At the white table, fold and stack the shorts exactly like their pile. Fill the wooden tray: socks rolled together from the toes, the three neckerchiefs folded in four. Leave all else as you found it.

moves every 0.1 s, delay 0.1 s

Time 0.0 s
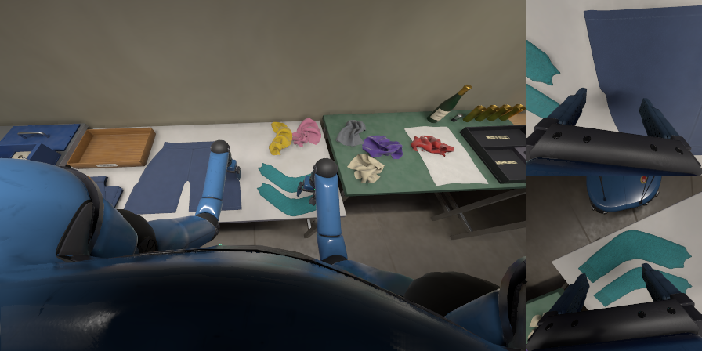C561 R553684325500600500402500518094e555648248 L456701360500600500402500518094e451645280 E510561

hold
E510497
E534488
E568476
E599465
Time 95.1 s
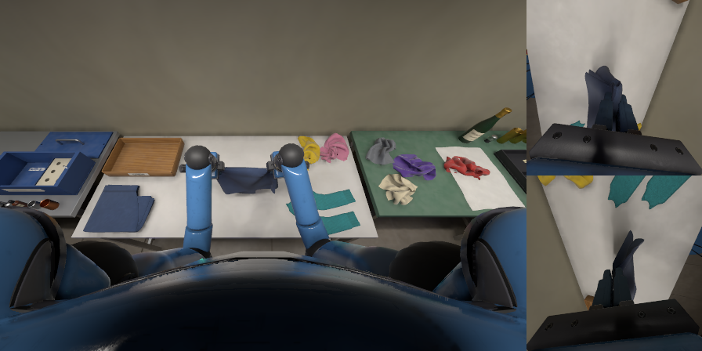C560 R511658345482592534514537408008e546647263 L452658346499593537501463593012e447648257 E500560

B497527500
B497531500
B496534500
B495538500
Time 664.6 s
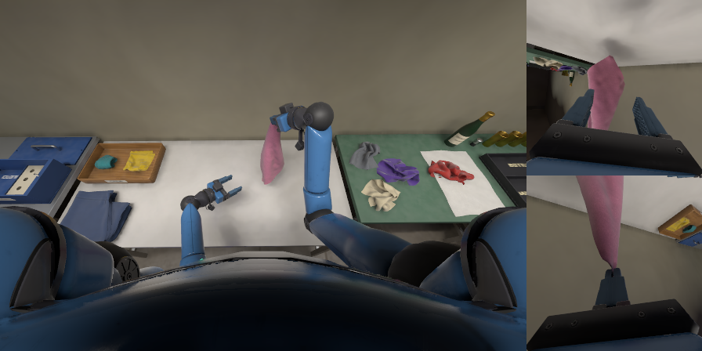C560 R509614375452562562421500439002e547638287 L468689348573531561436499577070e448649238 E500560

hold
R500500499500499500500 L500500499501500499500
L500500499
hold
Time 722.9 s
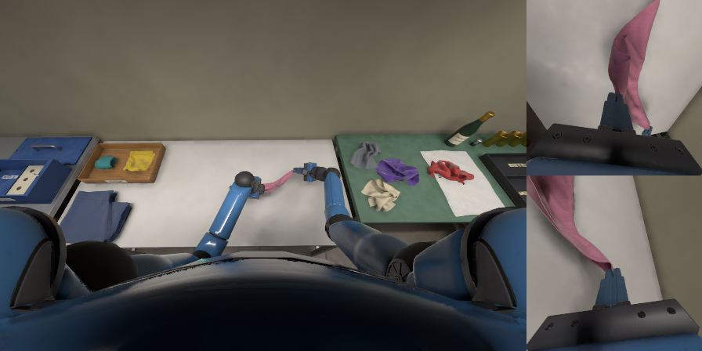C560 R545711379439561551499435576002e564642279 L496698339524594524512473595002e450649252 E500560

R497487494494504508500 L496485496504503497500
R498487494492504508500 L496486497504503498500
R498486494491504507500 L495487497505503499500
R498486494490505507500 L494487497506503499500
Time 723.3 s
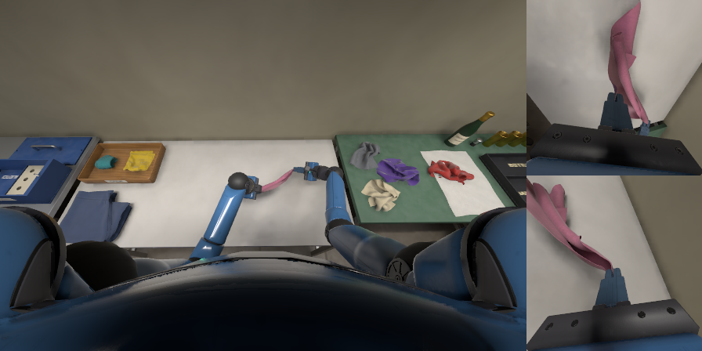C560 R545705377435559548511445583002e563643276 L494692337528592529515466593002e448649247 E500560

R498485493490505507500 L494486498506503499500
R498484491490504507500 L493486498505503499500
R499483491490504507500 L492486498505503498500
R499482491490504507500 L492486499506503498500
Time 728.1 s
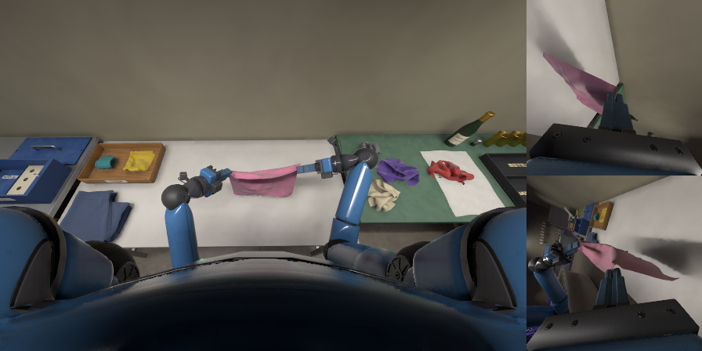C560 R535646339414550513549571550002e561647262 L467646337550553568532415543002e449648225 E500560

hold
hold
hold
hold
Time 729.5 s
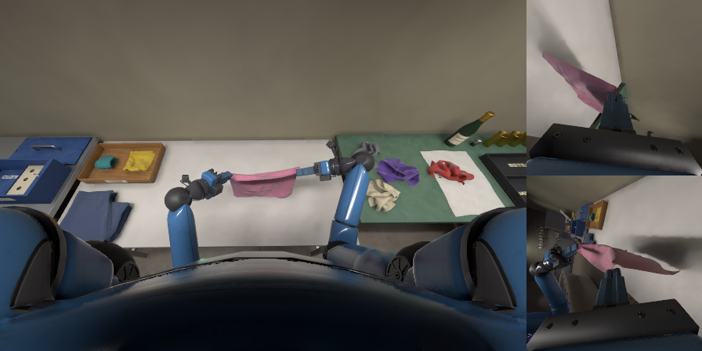C560 R535654339415552513552574543002e560648260 L466654337550554568532416543002e450647223 E500560

R501513500497502499500 L499513500499499501500
R501512502497502499500 L499511503
R500510504497502500500 L500510505
R500509508497502500500 L500509508
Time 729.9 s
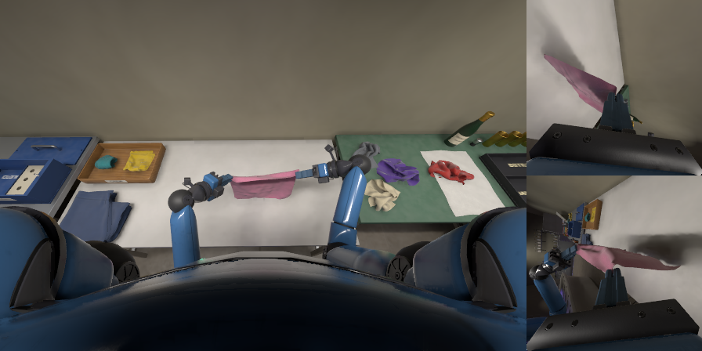C560 R535659340416553513554575538002e560648260 L466659338549555567532416544002e450647223 E500560

R500508512497501499500 L499508511500500501500
R500508514497501499500 L499507513499500501500
R500508514498502500500 L500508514
R500508513498502499500 L500508514499500501500
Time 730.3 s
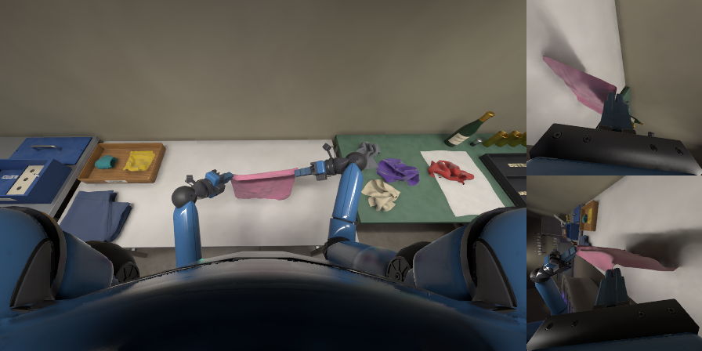C560 R535663346417554512555577534002e561647264 L466663344549556567533417545002e449648227 E500560

R500507513497502499500 L499508513
R499507514497502499500 L499507514499500501500
R499507515498502499500 L499507515
R500508516498502498500 L499508516499500501500
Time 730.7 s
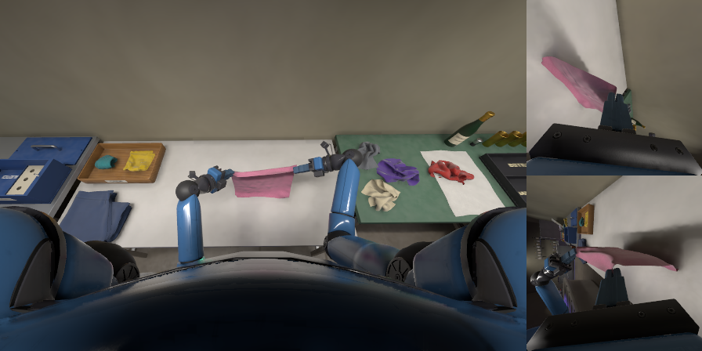C560 R535666351418556512556577530002e562646268 L466666349548557566534418546002e448649232 E500560

R500509516497502498500 L499509516499500501500
R500509516497502498500 L500509516498500501500
R500510517497502498500 L500510516498500502500
R499511517497502498500 L499511516497500502500
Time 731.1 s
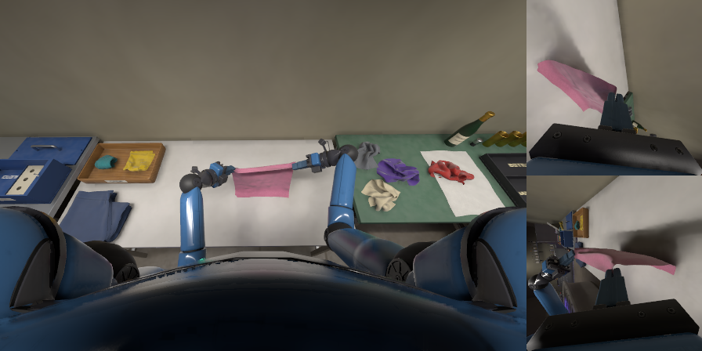C560 R535671359420559511559577524002e563643275 L466670357547560564536420548002e447650241 E500560

R499511517498502498500 L499511516497500502500
R500512516498503498500 L499511516498500502500
R500512515497502498500 L499512516498500502500
R500512515498502498500 L500513515498500502500
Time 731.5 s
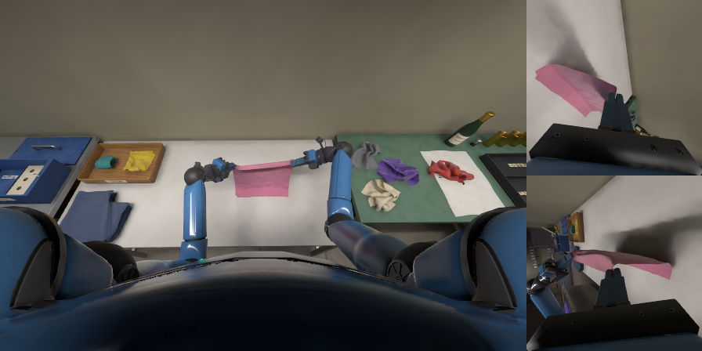C560 R535676366422561511562576519002e563640282 L465676365546564562538423551002e446649250 E500560

R500513516499502498500 L500513515
R500515516499501498500 L499514515499500501500
R500515516499501498500 L499516516498500501500
R500516516499501498500 L499516517498500502500
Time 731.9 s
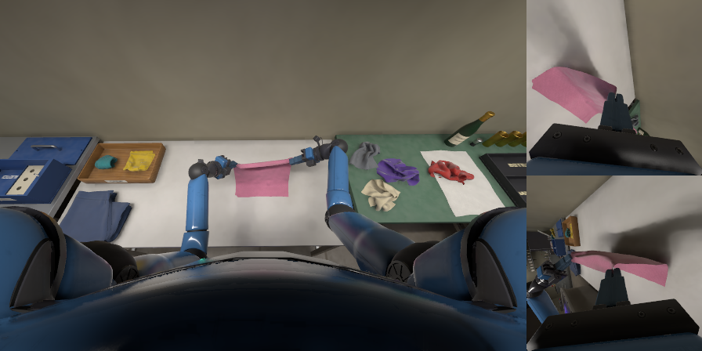C560 R535682373423563511564575517002e564636289 L465682372545566560539425553002e445649257 E500560

R500517516499501497500 L499517516498500502500
R500516515499501497500 L499516515
R500515515499501498500 L499515514499500501500
R500514514499502498500 L500514513498500502500
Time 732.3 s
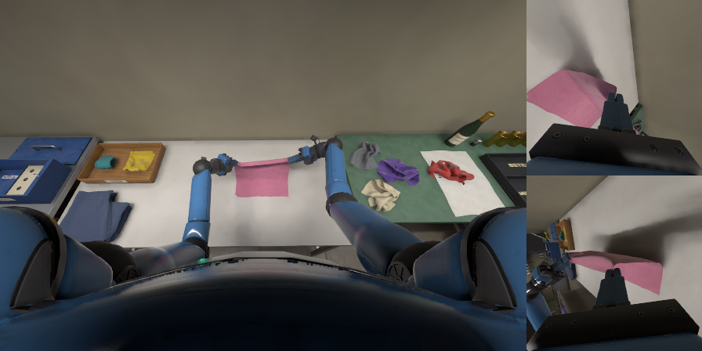C560 R534690380425566511567573515002e565630298 L465690379544568559541427555002e445647264 E500560

R500513512499502498500 L500514511
R500512511499501498500 L500511510499499501500
R500509509499501498500 L499509508498499501500
R500506506499501498500 L499506505498500501500
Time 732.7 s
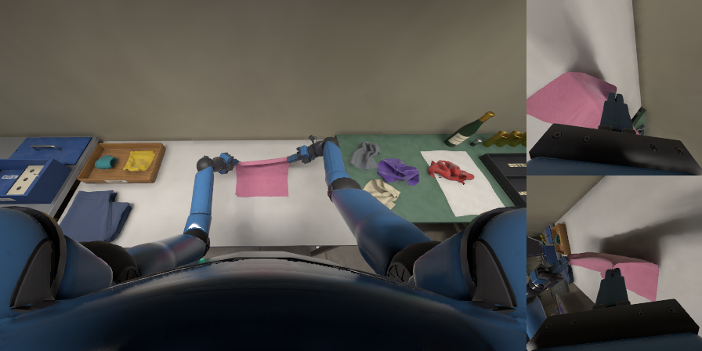C560 R534695385427568511569572512002e565623306 L465695383542571557542429557002e445645270 E500560

R500504503499501498500 L500504503499500501500
L500501501499500501500
hold
hold
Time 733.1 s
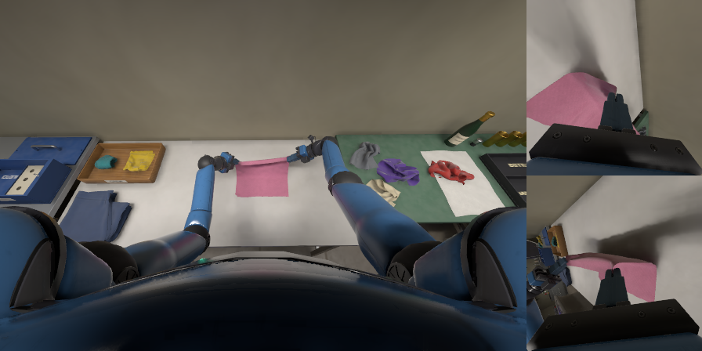C560 R534696386429569511570571511002e565621308 L465696384541572556543431558002e445645272 E500560

hold
R500500500 L500500500
hold
hold
hold
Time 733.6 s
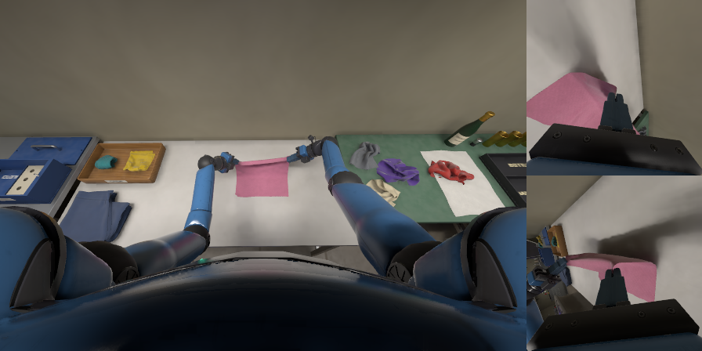C560 R534696386429569511570571511002e565621308 L465696384541572556543431558002e445645272 E500560

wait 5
R500501498499501500500 L500501499500501500500
R500502496498502500500 L499502499
R500504494499503500500 L499504498500502500500
R500506492499503500500 L500506496
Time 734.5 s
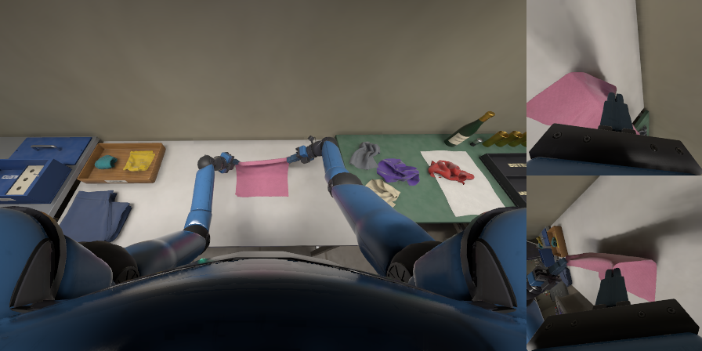C560 R534697385429569511570571508002e565624306 L465697384542572555543431558002e445645272 E500560

R499508489499503500500 L500508495500502500500
R499509489499503500500 L500509494
R499510488499503500500 L499509493500502500500
R500510489499503501500 L500510491
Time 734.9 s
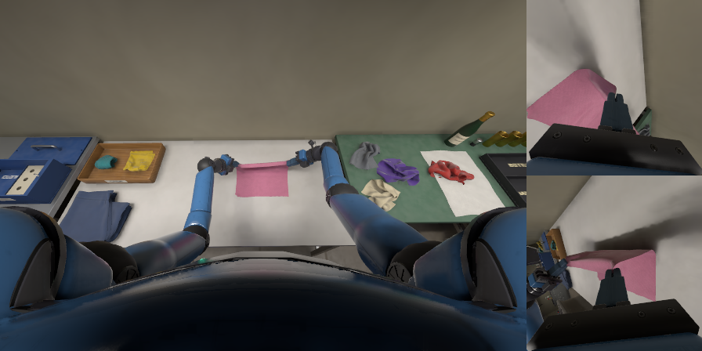C560 R534701381429570513570571504002e564630299 L464701382543572554545431556002e444645271 E500560

R500511488498503501500 L500511489
R500512487498503500500 L500512487
R500514485498502500500 L499514485
R499515484498502501500 L499515484
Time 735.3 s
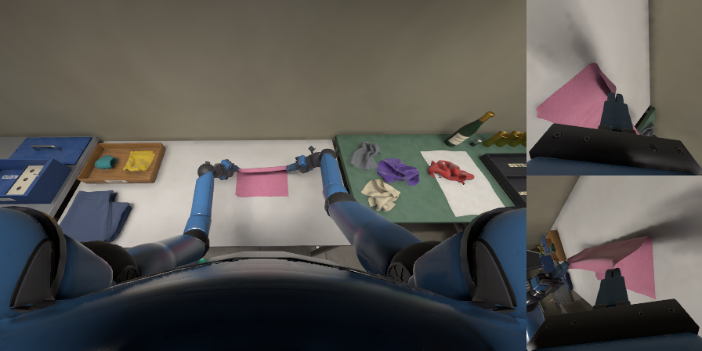C560 R534706375430569515570571499002e563634293 L464706377544572554545431556002e445646267 E500560

R499516483497502501500 L500516484
R500516484498502500500 L500516484
R500516485498502500500 L499516485
R500516486498502500500 L499516486
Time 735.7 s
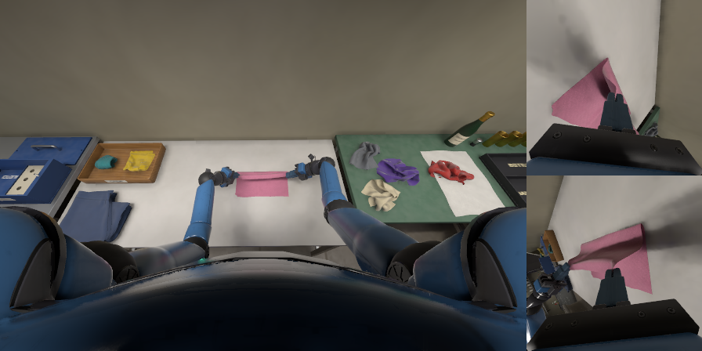C560 R534713368429569514569572495002e563637289 L464713370544572554545431556002e445648261 E500560

R500516486498502500500 L500516486
R500516487 L500516486
R500514489499501500500 L500514488
R500513490498502500500 L499513490
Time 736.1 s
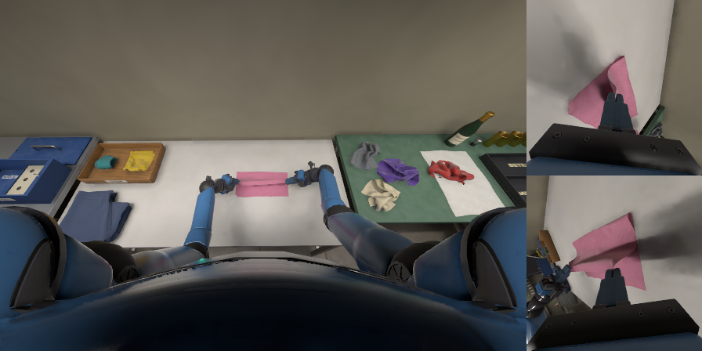C560 R534720362429569514569572492002e563638286 L464720364544572554545430556002e445648258 E500560

R500512492498502500500 L499512492
R500510494 L500510494
R500509495 L500509495
R500509495499501499500 L500509495
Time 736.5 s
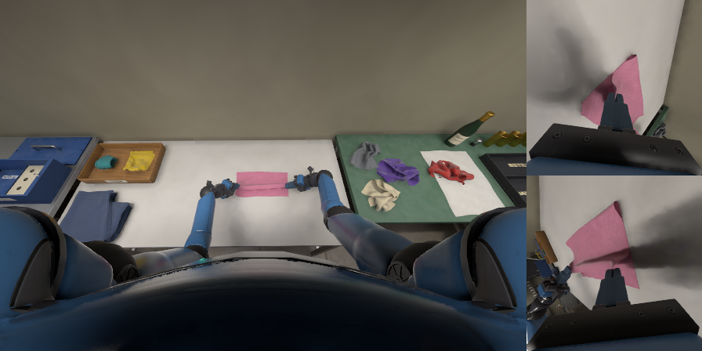C560 R534725359430570514569572489002e563638287 L464725361544572554545430556002e445648257 E500560

R500508496 L500508496
R499507496499501500500 L500506497
R500504498499501500500 L500504497
R500502498 L500503498
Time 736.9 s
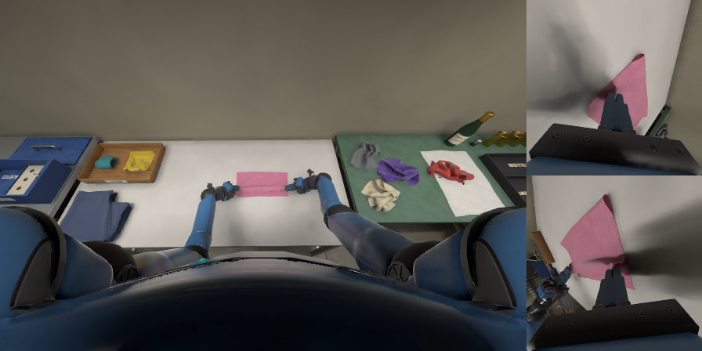C560 R533729357430570514569571487002e563637287 L464728359544572554545431556002e445648257 E500560

R500501499
hold
hold
hold
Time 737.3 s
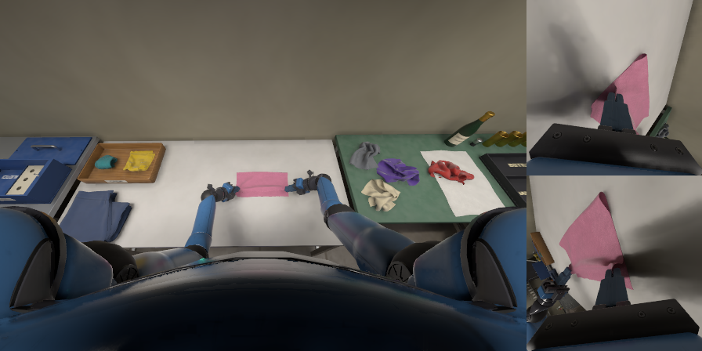C560 R533729357430570514569571487002e563637287 L464729359544572554545431556002e445648257 E500560

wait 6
R501500498 L499500499
R501501497 L499501499
R501501496 L499501499
R501501496499500500510 L499501499500500500510
R501500497499500500506 L499500499500500500506
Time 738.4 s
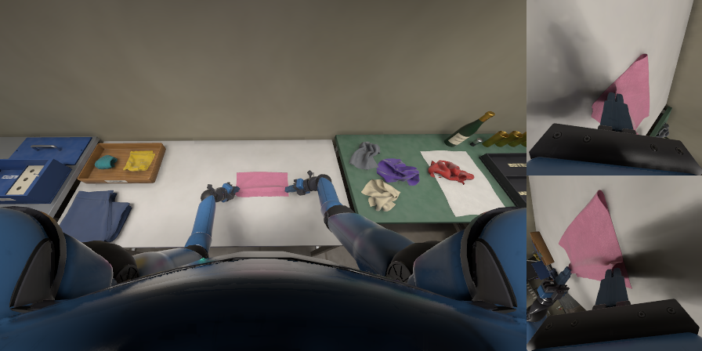C560 R534729356430570514569571487002e563638286 L463729359544572554545430556002e445648257 E500560

hold
hold
hold
hold
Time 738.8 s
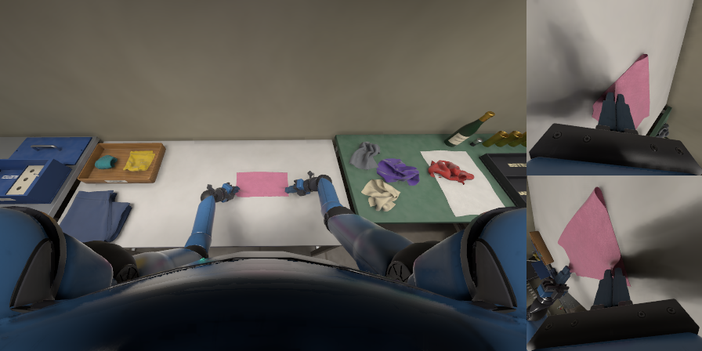C560 R534729355430570514569571486005e563638286 L463729358544572554545430556006e445648257 E500560

R500500500500500500507 L500500500500500500506
R500499500 L500499500
R500499500500500500513 L500499500500500500512
R499499499 L500499499
hold
